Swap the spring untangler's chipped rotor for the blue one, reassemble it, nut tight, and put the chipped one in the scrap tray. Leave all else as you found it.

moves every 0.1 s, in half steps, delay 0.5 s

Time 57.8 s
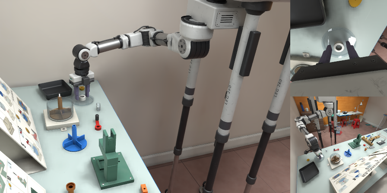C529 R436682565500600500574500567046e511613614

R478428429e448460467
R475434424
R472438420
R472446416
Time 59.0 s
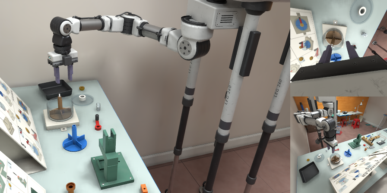C529 R423643528500600500574500567046e485594595

hold
R500504500
R500528500
R500558500
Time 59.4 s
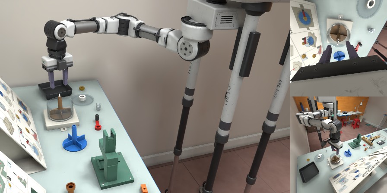C529 R421645521500600500574500567046e480594588

R499584498e504542502
R499590498e502538499
R500576500
R500556500
R498528501
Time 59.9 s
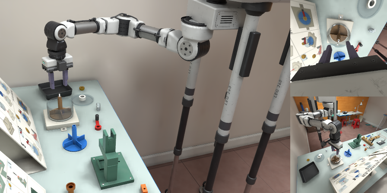C529 R421649521500600500574500567046e480597588

R500510500
R500500500
hold
R500500500500502500460
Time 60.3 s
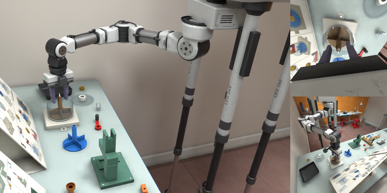C529 R421664521500600500574500567046e480603588

R500500500500502500460
R500500500500500500460
hold
R500500500500500500460
R500500500500500500472
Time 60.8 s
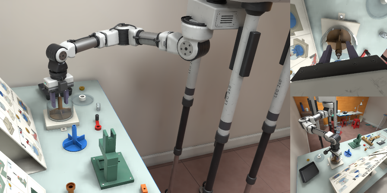C529 R421668521500600500574500567046e481606588

hold
hold
R500498500
R500482500
